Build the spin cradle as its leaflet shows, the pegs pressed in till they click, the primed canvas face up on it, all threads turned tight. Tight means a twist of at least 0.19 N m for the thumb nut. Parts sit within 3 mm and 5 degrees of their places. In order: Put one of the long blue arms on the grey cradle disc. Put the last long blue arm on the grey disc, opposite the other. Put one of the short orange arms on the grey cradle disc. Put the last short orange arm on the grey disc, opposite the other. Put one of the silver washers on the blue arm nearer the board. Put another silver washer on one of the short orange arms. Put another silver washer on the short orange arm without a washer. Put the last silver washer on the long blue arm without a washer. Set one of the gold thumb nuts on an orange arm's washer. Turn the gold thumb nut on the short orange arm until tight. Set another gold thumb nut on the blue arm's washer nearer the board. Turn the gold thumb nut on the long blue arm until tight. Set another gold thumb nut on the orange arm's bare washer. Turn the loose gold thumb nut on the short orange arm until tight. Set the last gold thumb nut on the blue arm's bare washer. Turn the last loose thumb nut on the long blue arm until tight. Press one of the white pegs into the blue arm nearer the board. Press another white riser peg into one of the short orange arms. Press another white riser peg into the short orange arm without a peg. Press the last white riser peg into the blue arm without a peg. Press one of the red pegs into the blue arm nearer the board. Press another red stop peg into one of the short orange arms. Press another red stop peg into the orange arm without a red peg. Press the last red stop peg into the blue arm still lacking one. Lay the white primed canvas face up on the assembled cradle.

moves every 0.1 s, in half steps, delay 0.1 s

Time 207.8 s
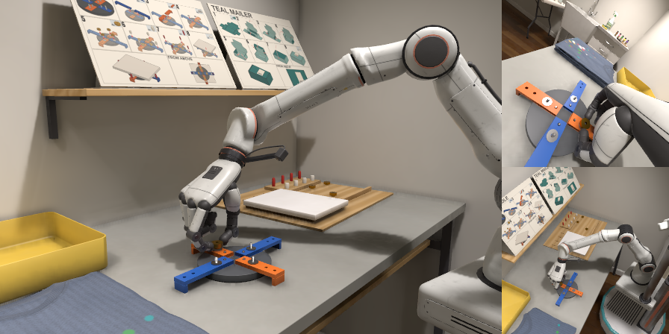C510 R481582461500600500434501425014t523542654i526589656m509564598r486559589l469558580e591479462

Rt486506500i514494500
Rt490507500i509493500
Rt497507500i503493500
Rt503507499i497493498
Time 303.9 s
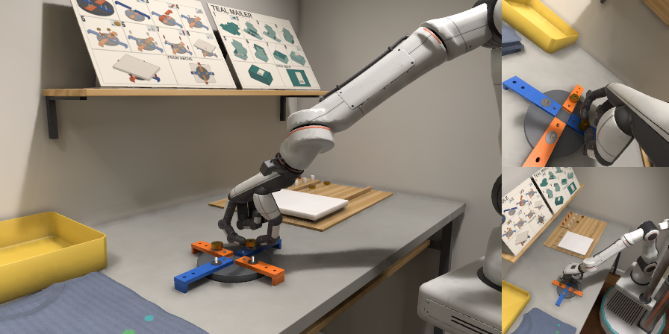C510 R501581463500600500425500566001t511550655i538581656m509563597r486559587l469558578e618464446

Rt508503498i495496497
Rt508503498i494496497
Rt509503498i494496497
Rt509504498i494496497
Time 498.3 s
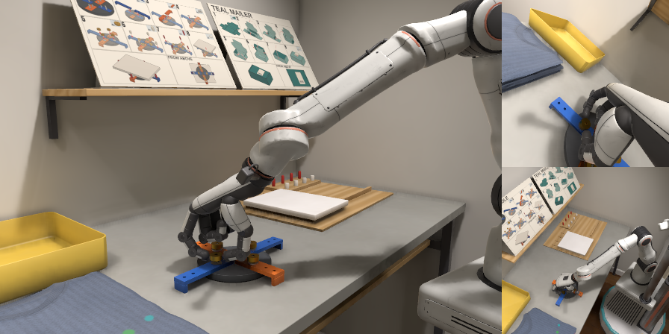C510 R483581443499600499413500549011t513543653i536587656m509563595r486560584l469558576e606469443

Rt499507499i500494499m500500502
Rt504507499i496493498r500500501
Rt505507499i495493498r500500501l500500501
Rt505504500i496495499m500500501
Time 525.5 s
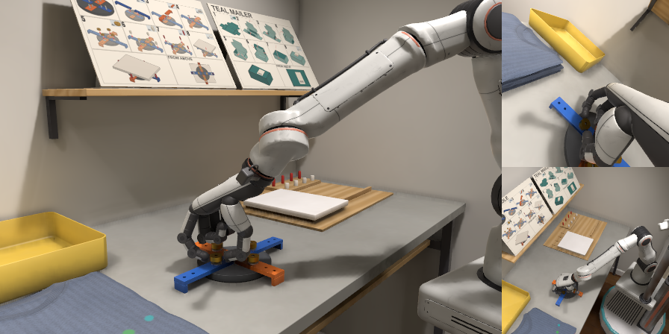C510 R483581443499600499413500549008t510545654i540586656m509563598r486559588l470557579e606469443

Rt502507499i498493499
Rt505508499i495493498
Rt505505499
hold
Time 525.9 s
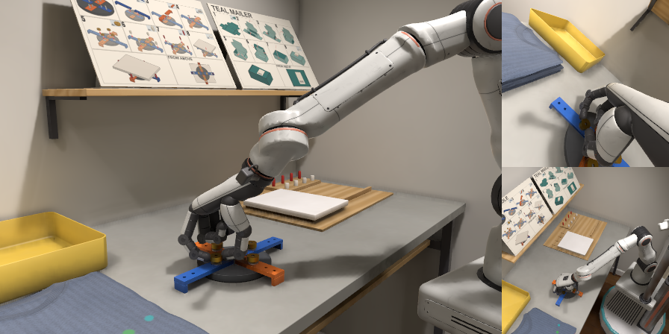C510 R483581443499600499413500549000t511550654i538581656m509563598r486559588l470557579e606469443

R503500501t505503499i496496498
Rt506503499
Rt507502498i495496497
Rt508503498i495496497
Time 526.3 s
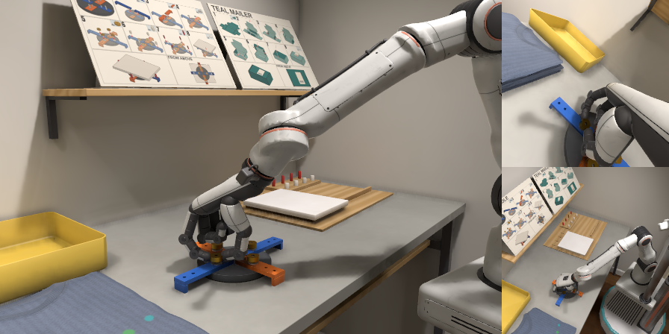C510 R483581443499600499413500549004t514548654i535583656m509563598r486559588l470557579e606469443

Rt508503498i495496497
Rt507504498i495496497
Rt506505498
Rt502499500i498500500
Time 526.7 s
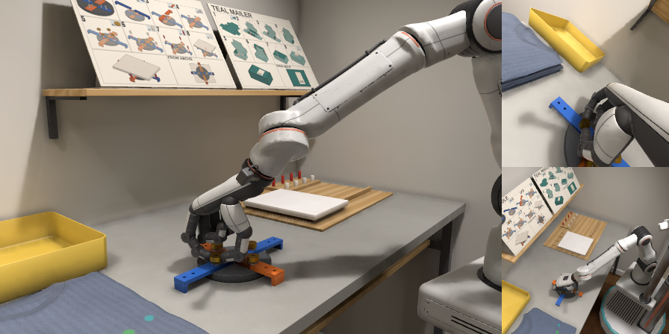C510 R483582443499600499413500549007t521546654i528585656m509563598r486559588l470557579e606469443

Rt501497500i500503500
Rt500495500i501504500
Rt498497500i503503500
Rt493500500i506500500
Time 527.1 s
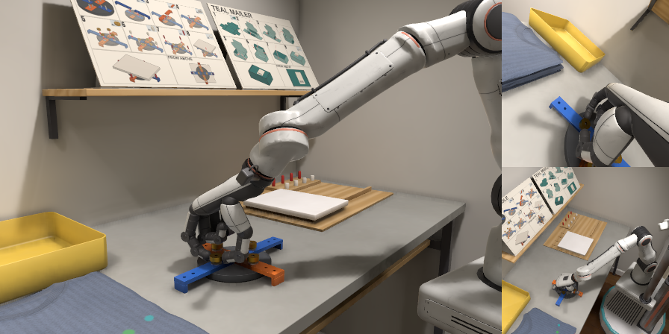C510 R483582443499600499413500549014t521541654i529589656m509563598r486559588l470557579e606469443

Rt490504500i509496500
Rt490505500i509495500
Rt494505499i505495499
Rt500506499i500494499
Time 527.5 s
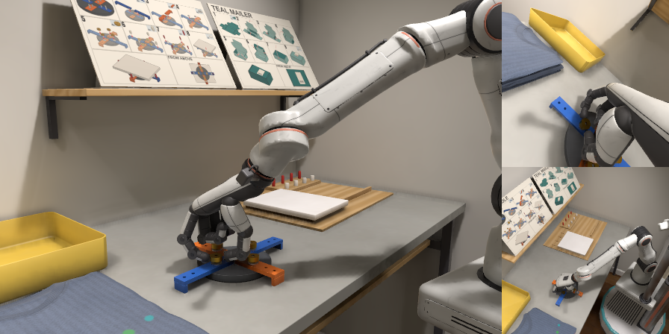C510 R483582443499600499413500549006t509546654i540584656m509563598r486559588l470557579e606469443

Rt504508499i496493498
Rt506508499i496493498
Rt505504499
Ri497495498
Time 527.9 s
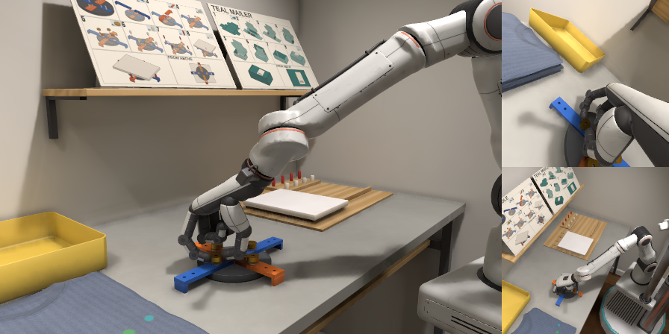C510 R483582443499600499413500549000t511551653i538581656m509563598r486559588l470557579e606469443

hold
Rt504503499i496495498
hold
Ri497495497
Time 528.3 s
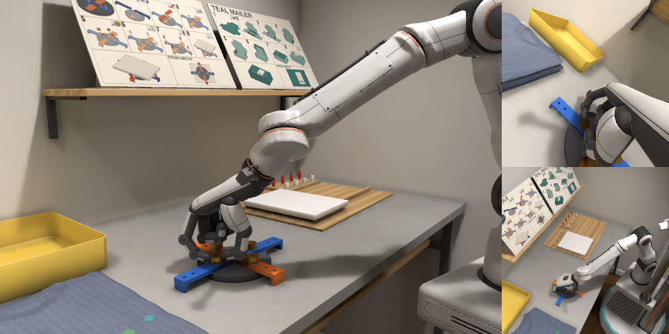C510 R483581443499600499413500549002t512550654i537582656m509563598r486559588l470557579e606469443

Rt504504499
Ri497495497
hold
Rt502503499i499496498
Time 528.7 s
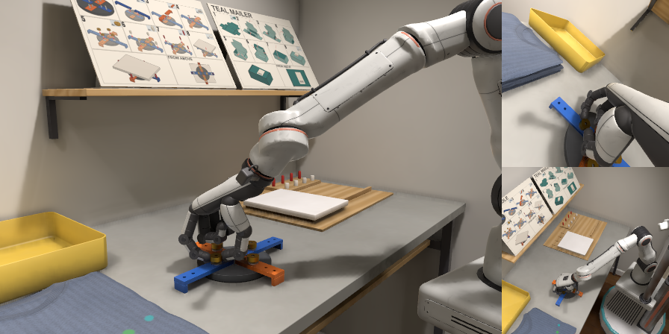C510 R483581443499600499413500549003t513549654i536583656m509563598r486559588l470557579e606469443

Rt499499499i501500499
Rt498496499i503503499
Rt499495500i501503500
Rt503495500i496504500
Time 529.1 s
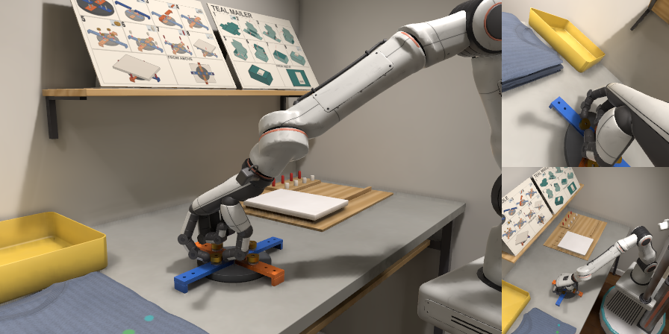C510 R483582443499600499413500549006t512547653i538585656m509563598r486559588l470557579e606469443

Rt508495500i491504500
Rt511496500i489503500
Rt499500500i501500500
Rt501501501i499501501m500499504r500499502l500500501
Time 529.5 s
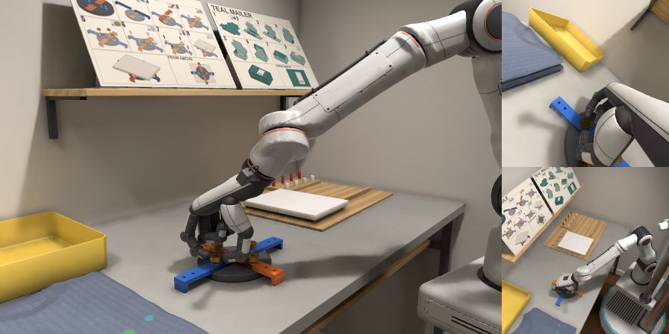C510 R483582443499600499413500549014t520541653i529589656m509563598r486559588l470557579e606469443

Rt504501501i497502500m499499507r500497505l500499502
Ri495502500l500500502
Rt504506500i497495500r499499504l501499504
Ri499496500m500500501
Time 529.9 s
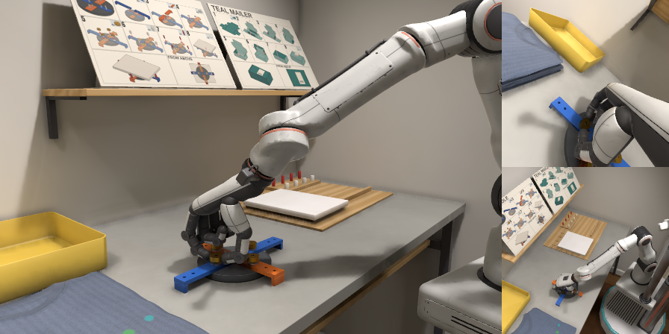C510 R483582443499600499413500549013t524542654i526591656m508562605r486556593l469557582e606469443

Rt501500500i499495500
Rt500499500i500499500
Rt500502499i500497499m500500498r500501498l500500499
Rt501505498i501496498m500499495r500500496l500500496
Rt500505498r500500496l501501496
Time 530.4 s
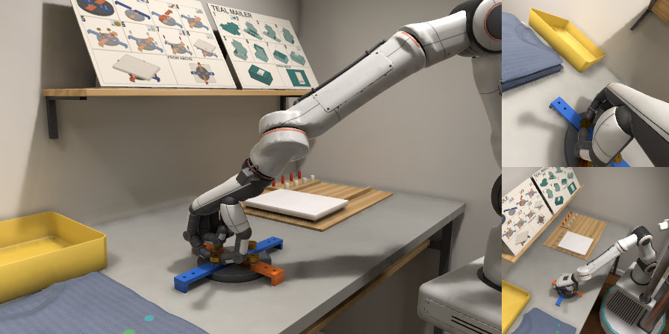C510 R483582443499600499413500549009t524544655i525587657m509562604r486557593l470556583e606469443

Ri500496498m500500495r500500496l501501496
Rt500505499m500500495r500500496l501501497
Rm500500496r500501496l501501497
Rm500500496r500501496l500501497
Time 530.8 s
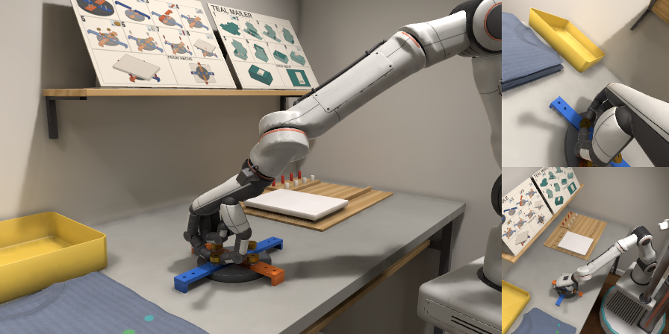C510 R483582443499600499413500549008t524545654i525586656m509561596r486557587l470557578e606469443

Rm500500496r500501496l500501497
Rm500500496r500501496l500501497
Rm500501497r500501496l500501497
hold
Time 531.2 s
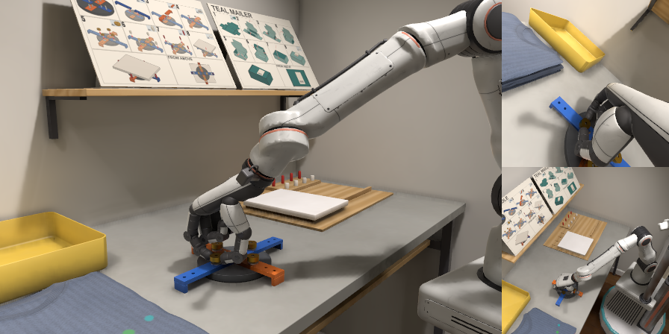C510 R483582443499600499413500549008t524545655i525586656m509561591r486558582l469559574e606469443

Rm500502498r500502498
hold
hold
Rm500501499r499502499l500500499
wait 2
Rt500502499i500498499m500499502r500499502l500500502
Rt500496500i500504500m500499503r500498503l501499503
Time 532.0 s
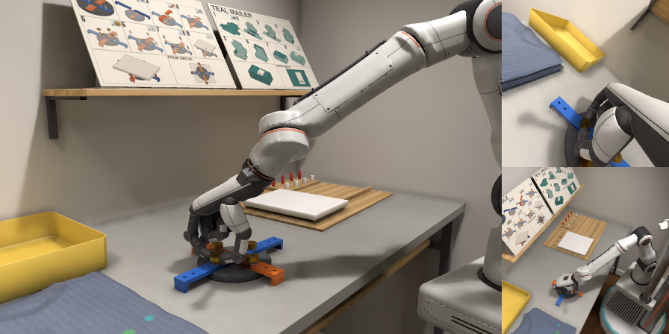C510 R483582443499600499413500549009t524545655i525586656m509564589r486561580l468559572e606469443

Rt498495500i501505500m500499504r500499504l501499503
Rt493497500i506503500m500500504r500499503l501499503
Rt487502500i512498500m500500503r500500503
Rt485506500i514494500m500500503
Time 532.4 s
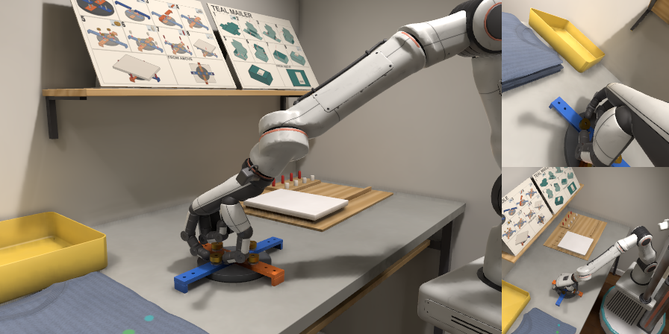C510 R483582443499600499413500549014t516541655i532590656m509563594r486559585l469558577e606469443

Rt490508500i510493500r500500502l500500501
Rt497507500i503493500m500500502l500500502
Rt503507499i497493498
Rt506507499i495493498m500500501r500499501l501500501
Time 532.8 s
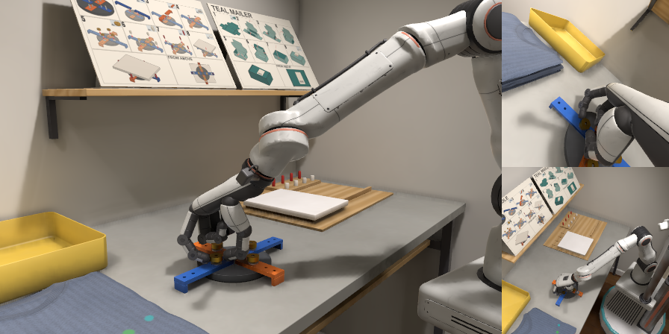C510 R483582443499600499413500549002t507550655i541582656m509563597r486559587l469558578e606469443

Rm500500501
Rt505503499i496496498r500500501
Rt506502499i496497498m500500501
Rt507501498i494498497r500500501l500500501
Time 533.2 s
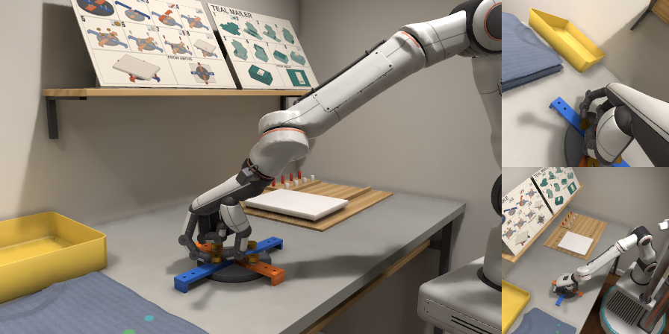C510 R483582443499600499413500549000t510552655i538581657m509563598r486559588l469558579e606469443

Rt509501498i494498497
Rt509502498i493497497
Rt510503498i494497498
Rt509504498i494496498
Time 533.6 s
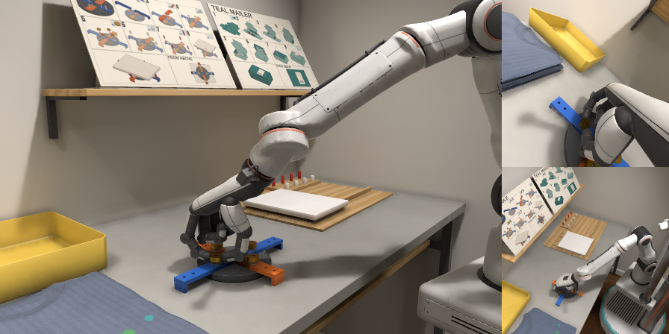C510 R483582443499600499413500549006t517547655i531585656m509563598r486559588l469558580e606469443

Rt508505498m500500501
Rt504499500i498501500
Rt502496500i500504500
Rt501496500i500505500
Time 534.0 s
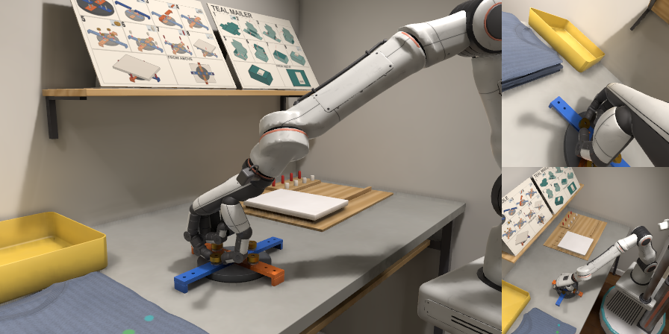C510 R484582444499600499413500549010t523544655i525587657m509563599r486559588l469558580e606469443

Rt497497500i504503500
Rt490501500i510499500
Rt485505500i514495500
Rt486507500i511493500
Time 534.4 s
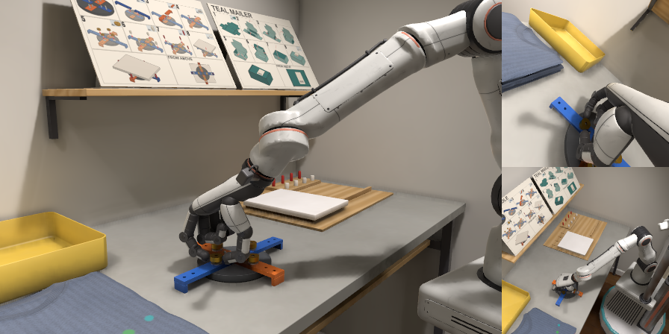C510 R483582443499600499413500549012t514543655i536588657m509563599r486559588l469558580e606469443

Rt493507499i505494499
Rt501507499i499493499
Rt506508499i496493498
Rt507505499i496494498
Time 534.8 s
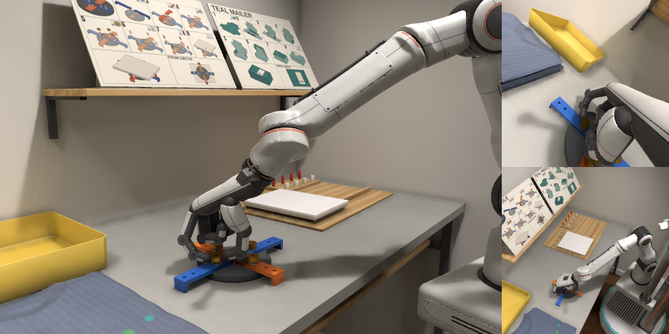C510 R483582443499600499413500549000t508551654i540581656m509563599r486559588l469558580e606469443

Ri496495498
Rt506503499i496496498
Rt507502499i495497498
Rt508501498i493497497
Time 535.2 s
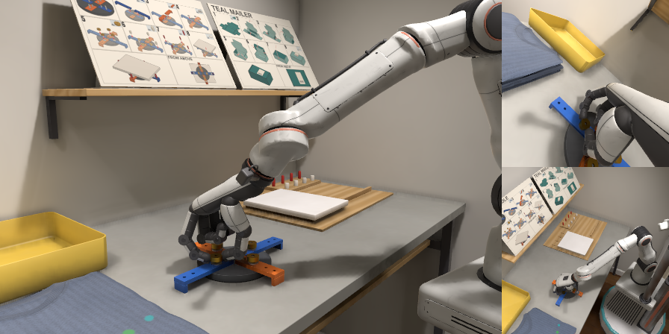C510 R483581443499600499413500549001t511550655i538582657m509563599r486559588l469558580e606469443

Rt510502498i493497497
Rt510503498i493497497
Rt509504498i494496498
Rt508504498i495495498
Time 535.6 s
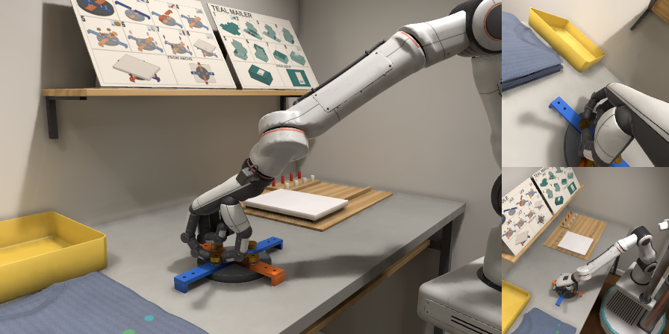C510 R483582444499600499413500549007t519546655i529586657m509563599r486559588l469558580e606469443

Rt505499500i497500500
Rt503497499i499502499
Rt501495499i500505499
Rt498497500i502504500
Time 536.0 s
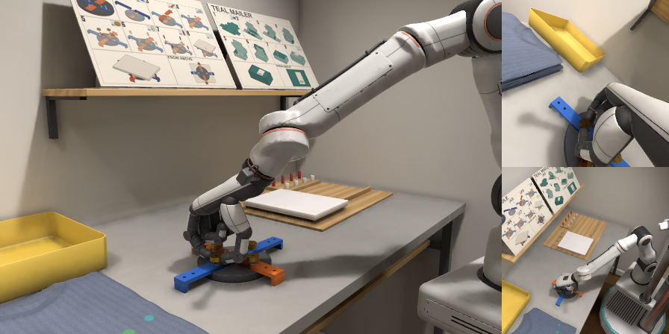C510 R483582443499600499413500549011t524543655i525588656m509563599r486559588l469558580e606469443

Rt492499500i507501500
Rt487504500i513496500
Rt486507500i514493500
Rt491507500i508493500
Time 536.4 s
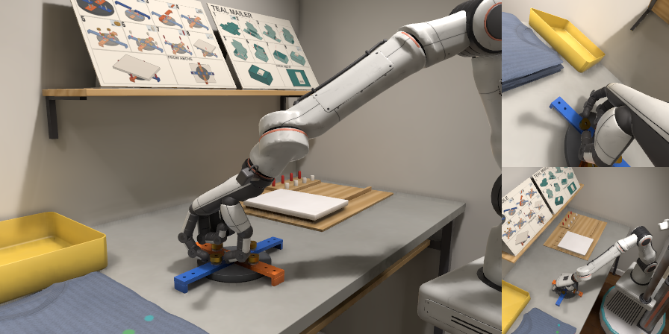C510 R483582443499600499413500549009t510545655i539587656m509563599r486559588l469558580e606469443

Rt498507499i501494499
Rt504507499i497493498
Rt505507499i495493498
Rt505504500
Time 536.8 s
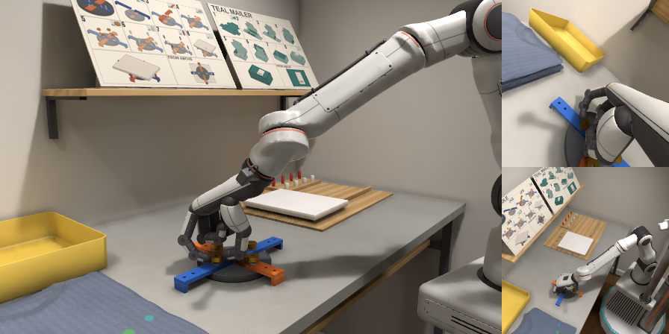C510 R483582443499600499413500549000t509552654i540581656m509563599r486559588l469558580e606469443

Rt505503499i496496498
R503500501t506502499i495497498
Rt508501498i494497497
Rt509501498i494497497
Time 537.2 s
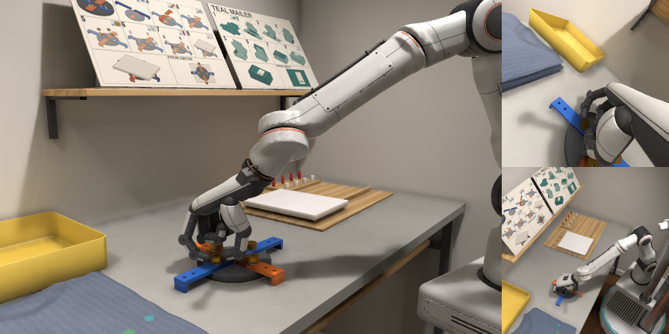C510 R483582443499600499413500549002t512550655i537583657m509563599r486559588l469558580e606469443

Rt509502498i493497497
Rt509503498i494496498
Rt508504498i494496498
Rt507505498
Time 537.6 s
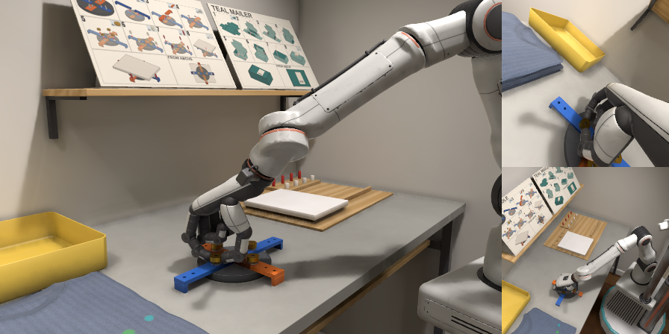C510 R483582444499600499413500549007t520546655i528585657m509563599r486559588l469558580e606469443

Rt503498500i498502500
Rt502496500i500505500
Rt500495500i501505500
Rt495498500i505502500
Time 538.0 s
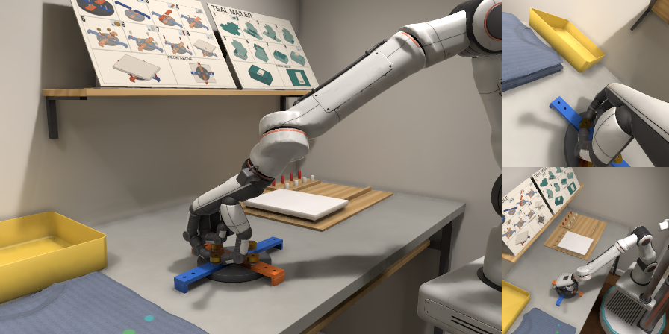C510 R483582443499600499413500549014t524542655i526590656m509563599r486559588l469558580e606469443

Rt488501500i510498500
Rt485506500i514494500
Rt488507500i511494500
Rt495507499i504494499
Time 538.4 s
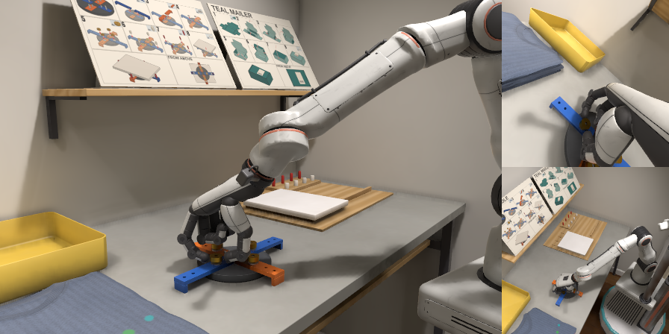C510 R483582443499600499413500549009t510545655i539586657m509563599r486559588l469558580e606469443

Rt502507499i498493498
Rt505508499i495492498
Rt506505500
Ri496496498
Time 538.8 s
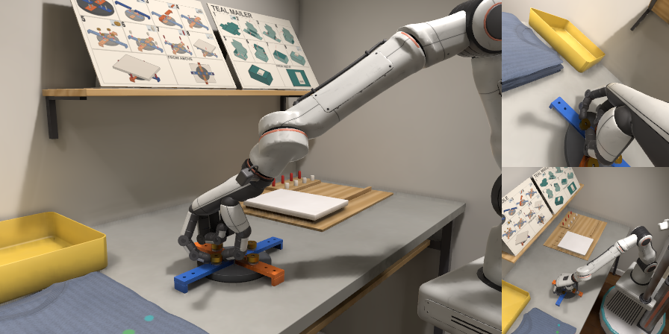C510 R483582443499600499413500549000t510552655i539580656m509563599r486559588l469558580e606469443

Rt506502499i496497498
Rt507501498i495498497
Rt508501498i494498497
Rt509501498i493498498
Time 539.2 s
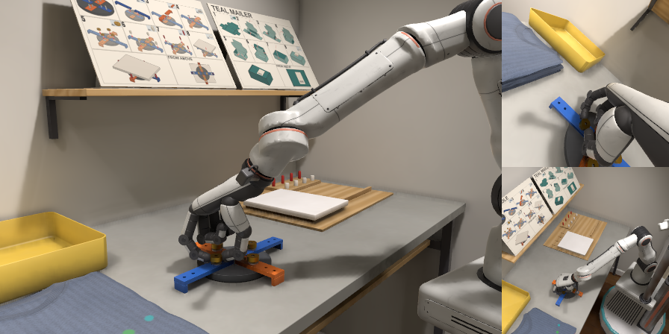C510 R483582443499600499413500549002t513550655i536583656m509563599r486559588l469558580e606469443

Rt509502498i493497498
Rt509504498i494496498
Rt508505498
Rt505499500i498501500
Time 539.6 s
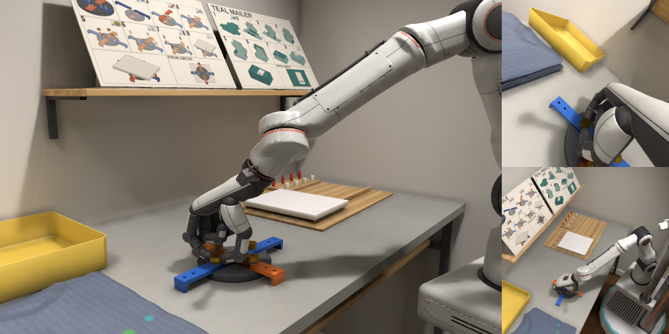C510 R484582443499600499413500549008t521545655i526585656m509563599r486559588l469558580e606469443

Rt502497500i499504500
Rt501496500i499505500
Rt498497500i503503500
Rt492500500i509500500
